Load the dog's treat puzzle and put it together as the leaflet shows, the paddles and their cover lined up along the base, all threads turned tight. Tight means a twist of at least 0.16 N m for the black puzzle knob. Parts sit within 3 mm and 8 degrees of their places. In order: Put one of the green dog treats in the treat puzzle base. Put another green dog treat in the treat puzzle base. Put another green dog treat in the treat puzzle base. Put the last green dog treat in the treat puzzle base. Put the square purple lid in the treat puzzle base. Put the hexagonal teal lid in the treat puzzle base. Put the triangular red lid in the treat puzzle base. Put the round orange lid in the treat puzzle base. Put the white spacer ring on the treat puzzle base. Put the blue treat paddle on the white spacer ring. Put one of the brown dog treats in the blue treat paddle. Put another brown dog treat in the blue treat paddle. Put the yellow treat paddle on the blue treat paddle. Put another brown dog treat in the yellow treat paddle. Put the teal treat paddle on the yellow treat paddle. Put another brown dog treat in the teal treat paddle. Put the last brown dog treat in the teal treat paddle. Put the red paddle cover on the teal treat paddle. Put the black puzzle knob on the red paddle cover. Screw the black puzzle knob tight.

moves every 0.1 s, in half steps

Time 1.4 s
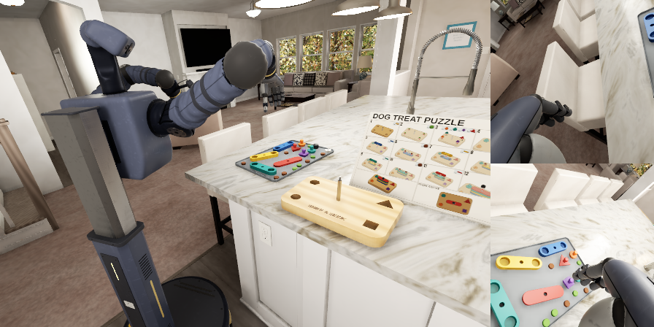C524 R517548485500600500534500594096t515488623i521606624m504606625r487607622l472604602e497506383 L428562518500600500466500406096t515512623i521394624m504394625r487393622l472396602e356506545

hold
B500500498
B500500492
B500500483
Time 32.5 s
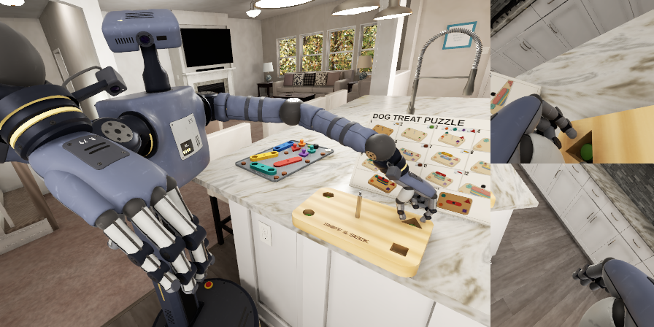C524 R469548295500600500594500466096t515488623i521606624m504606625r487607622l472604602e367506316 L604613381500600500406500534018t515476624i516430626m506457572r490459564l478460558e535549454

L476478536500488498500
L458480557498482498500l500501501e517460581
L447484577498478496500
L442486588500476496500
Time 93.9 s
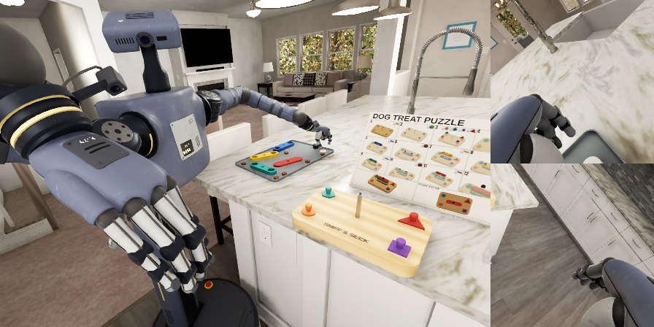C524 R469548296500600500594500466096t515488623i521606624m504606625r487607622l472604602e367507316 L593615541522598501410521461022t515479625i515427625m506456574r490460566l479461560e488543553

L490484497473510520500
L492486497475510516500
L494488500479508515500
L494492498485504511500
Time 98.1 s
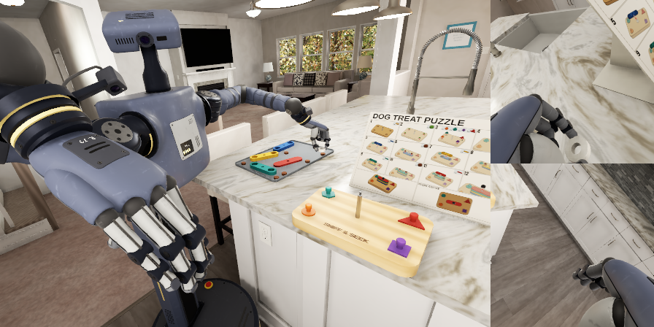C524 R468548296500600500594500466096t515488623i521606624m504606625r487607622l472604602e367507316 L572599489505598480403501477015t515474625i516431626m507455564r490458558l478458552e490542552

Re502500500 L479480388500508502500e562512468
L483482389500508500500
L487482389500508500500
L486486387500508502500t501491498i501508498
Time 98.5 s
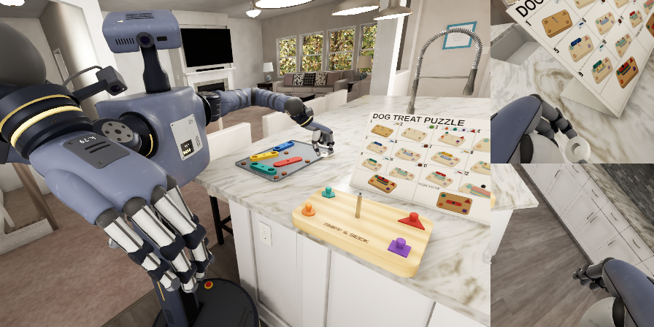C524 R469548296500600500594500466096t515488623i521606624m504606625r487607622l472604602e367507316 L568595465504598480401500483015t515474624i515432625m507455563r489457556l478458551e505545543

L492484387500508500500t500493499i500506499m500500501r500500501l500501501
L494486387500508500500t500494499i500505499m500500503r500501502l501501502
L498488388498508500500t501493499r500501503l501501503e572508417
L500488386498508500500i501506499m500501503l501501502e568500408
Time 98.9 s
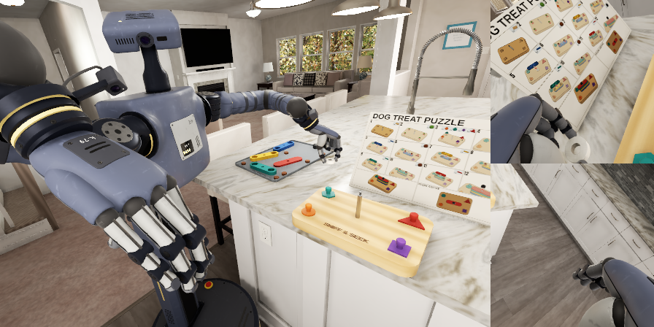C524 R469548296500600500594500466096t515488623i521606624m504606625r487607622l472604602e367507316 L566592440502598479401500489016t515474625i515431626m507456565r490458558l479459553e521548527

L504488386500508500500
L506490386500508500500
L508492386500508500500
L511494389500508500500
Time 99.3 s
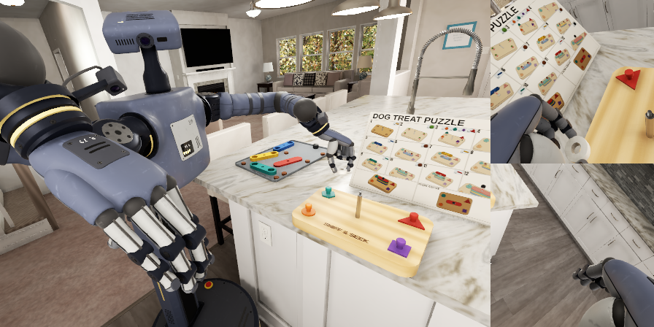C524 R469548296500600500594500466096t515488623i521606624m504606625r487607622l472604602e367507316 L567590415501598479400500495015t515474625i515431626m507457567r490458559l479460554e533549505

L513494395500506498500e529494400
L514496405498506498500i501508499m500500501r500500501l500500501e520490409
L511500423t500492498i501509498m500499500r501500500e511500431
L510506447498504500500i501510498m500499499r500500499l500500499e505504450
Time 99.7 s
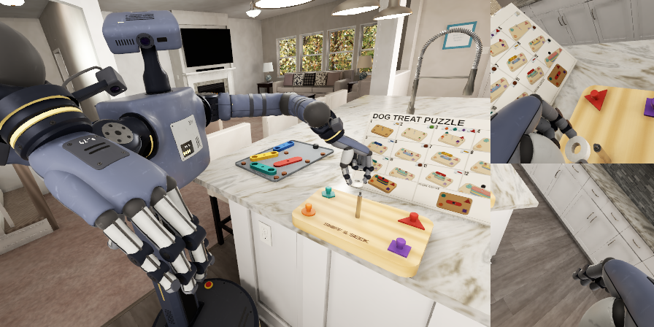C524 R469548295500600500594500466096t515488623i521606624m504606625r487607622l472604602e367507316 L570589394500598479400500499015t515474625i515431626m507456567r490458560l478460555e538548485

L506508470t500491498i501510498m500499498e502504472
Lt501493499i501507499
Lt501494499i501506499m500500501
Lr500500501l501500501
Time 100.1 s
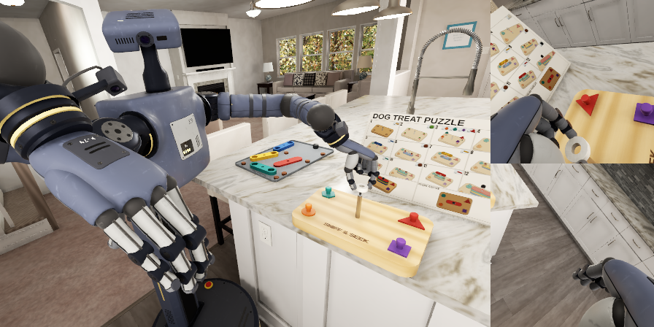C524 R469548296500600500594500466096t515488623i521606624m504606625r487607622l472604602e367507316 L571590391500598479400500500015t515474625i515431626m507456566r490458559l478460553e538549482

Lt500494499
Lm500500501
hold
L500510500
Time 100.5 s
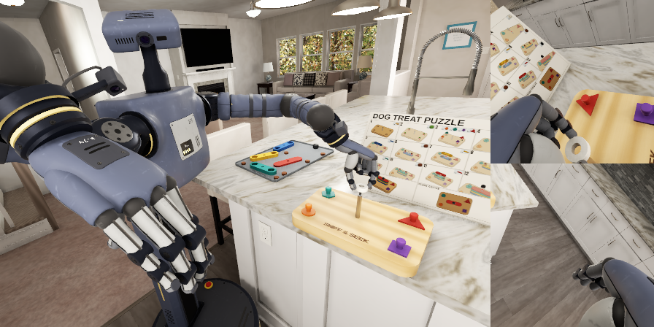C524 R469548296500600500594500466096t515488623i521606624m504606625r487607622l472604602e367507316 L570590391500598479400500500015t515474625i515431626m507456567r490458560l479460554e538549482

L500520502
L500524502
L500526502
L500528500
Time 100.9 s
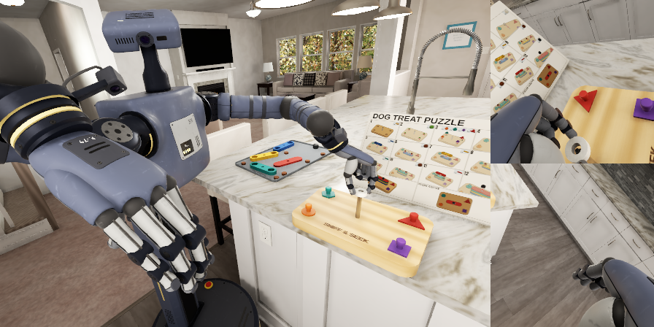C524 R469548296500600500594500466096t515488623i521606624m504606625r487607622l472604602e367507316 L570595391500598479400500500015t515474625i515431626m507456567r490458560l479460554e538551482

L500530500
L500542500
L500556500
L500560500e496524498
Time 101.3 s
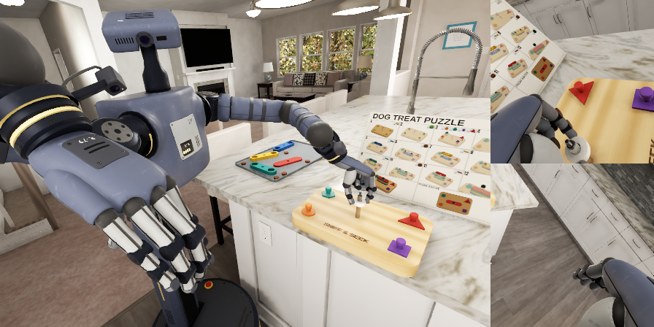C524 R468548296500600500594500466096t515488623i521606624m504606625r487607622l472604602e367507316 L570604391500598479400500500016t515474625i515431626m507456567r490458560l479460554e537556482

L500556500
L500544500
L500530500
L500514500
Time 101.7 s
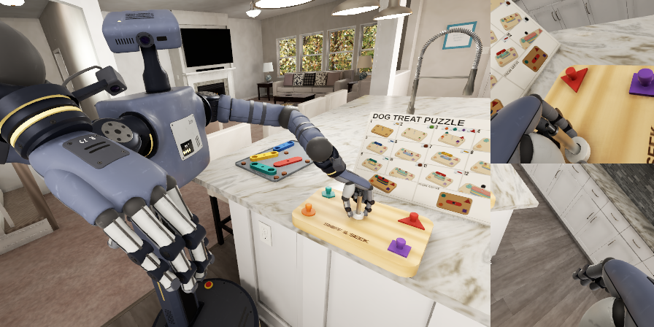C524 R469548296500600500594500466096t515488623i521606624m504606625r487607622l472604602e367507316 L570614391500598479400500500016t514474625i515431626m507456567r490458560l479460554e536560482

L500504500
hold
Lt502493499
Lt501494499i500505499
Lt500498500i500502500
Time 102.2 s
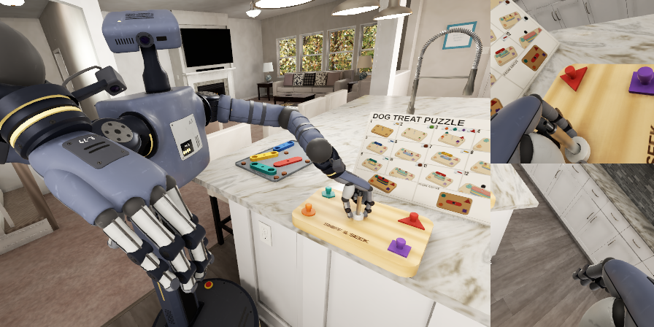C524 R468548296500600500594500466096t515488623i521606624m504606625r487607622l472604602e367507316 L570614391500598479400500500015t514474625i515431626m507456567r490458560l479460554e536561482

L500500500t500501500i500499500
Lt500503500i500498500
L502496500t500504500i500497500
L500482500t500505500i500496500
L500466502m500500502r500500502l500500502
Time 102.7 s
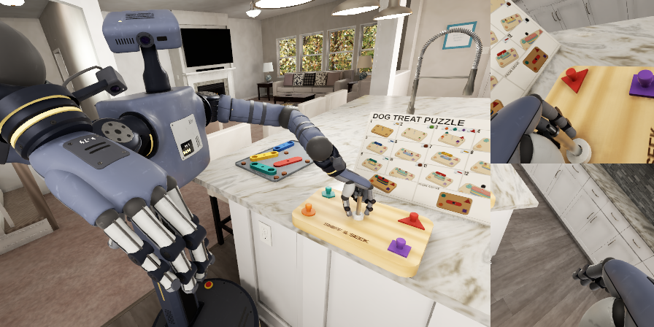C524 R469548296500600500594500466096t515488623i521606624m504606625r487607622l472604602e367507316 L570612391500598479400500500022t514479625i515427626m507456567r490458560l479460554e536560482

L497458512i500499500m500501505r500501504l500500503
L494460528500498500500i500499499r500501505
L492468554500494500500t501509499i500492499m500500504r500501503e499478546
L489478577500490500500t501517500i500483500m500500503r500500502l500500502e493478568
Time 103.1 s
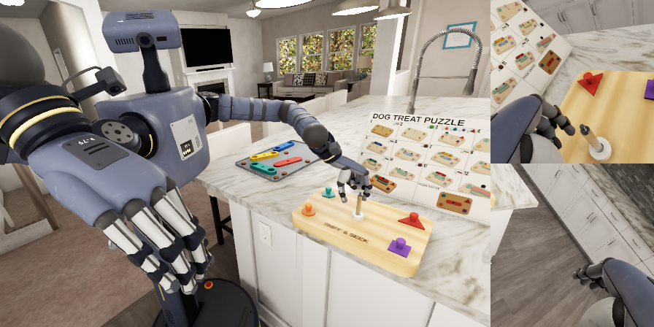C524 R469548295500600500594500466096t515488623i521606624m504606625r487607622l472604602e367507316 L569604399501598479400501497029t515484625i515422625m507456573r490460565l478460557e537556488

L483484597500490500500t501524500i500476500
L483486607502488500500r500500501
L481488611502488502500l500501501
L481492611500488502500
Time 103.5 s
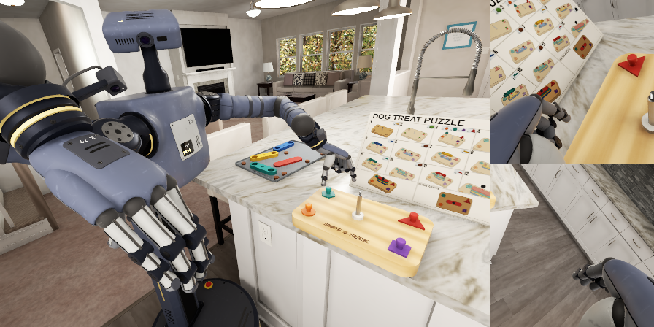C524 R469548296500600500594500466096t515488623i521606624m504606625r487607622l472604602e367507316 L566601422503598479401500488061t515505625i515401625m507457574r490460566l478460559e532554507

L483494611500488502500e454484593
L483496611500488500500l501500500
L481496609500488500500
L481496609502488502500
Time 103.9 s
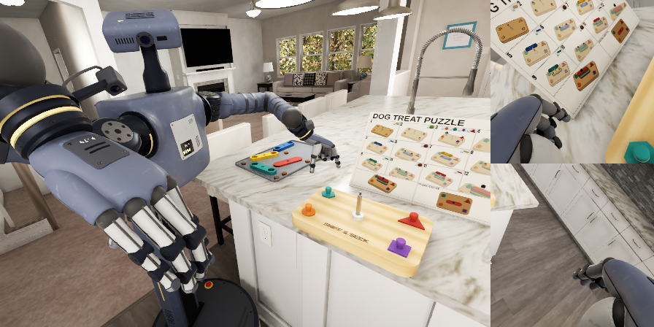C524 R469548296500600500594500466096t515488623i521606624m504606625r487607622l472604602e367507316 L562600446505598479402500479061t515505625i515401625m507457574r490460566l479461559e520551528

L483496611502488502500
L481498611500488500500
L481500611500488500500
L481500611500488500500
